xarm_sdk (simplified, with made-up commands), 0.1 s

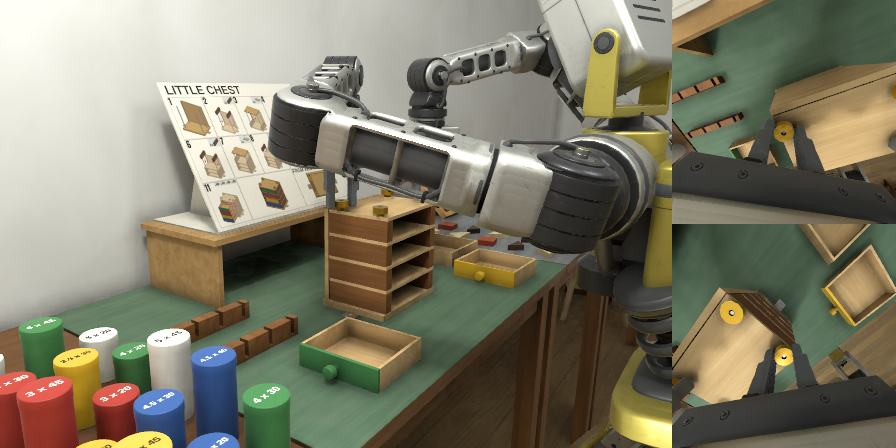R 381 -89 198, 0 0 -100, -54 -84 0, 23. L 460 64 197, 1 0 -100, -54 -84 0, 29. Base. Camera -110 825 383, 59 -77 -23, -79 -61 0
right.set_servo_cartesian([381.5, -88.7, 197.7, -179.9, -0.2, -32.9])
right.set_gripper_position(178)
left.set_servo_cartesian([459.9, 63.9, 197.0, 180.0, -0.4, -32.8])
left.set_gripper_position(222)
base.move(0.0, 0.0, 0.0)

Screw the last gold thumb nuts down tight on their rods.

right.set_servo_cartesian([380.7, -89.3, 197.7, -179.9, -0.2, -15.7])
right.set_gripper_position(294)
left.set_servo_cartesian([459.4, 63.5, 196.2, 180.0, -0.4, -15.5])
left.set_gripper_position(271)
base.move(-0.1, 0.0, 0.0)
